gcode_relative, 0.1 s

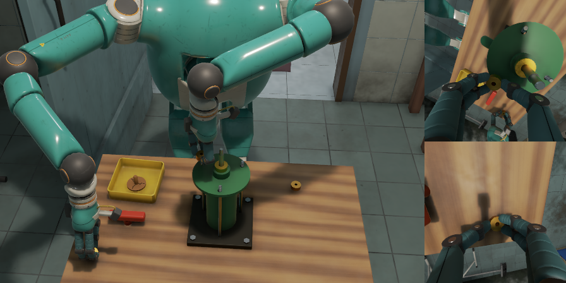R 591 -299 24, 15 -1 -99, 98 -10 15, 14, tips 0 -15 144, 12 14 146, -12 17 146. L 473 -33 214, -15 -5 -99, 94 31 -16, 15, tips 0 16 144, 12 -17 146, -12 -15 146. Base. Camera 1347 -26 1049, -74 1 -67, 3 100 -1

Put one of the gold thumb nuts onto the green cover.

T1 G91 G1 X0.0 Y0.0 Z0.0 A0.0 B0.0 C0.0 S13.1
T1 M100 (thumb) 0.0 -4.3 1.2
T1 M100 (index) 0.0 2.9 1.1
T1 M100 (middle) 0.0 5.0 1.0
T2 G91 G1 X1.0 Y1.0 Z0.0 A0.0 B0.0 C0.0 S0.3
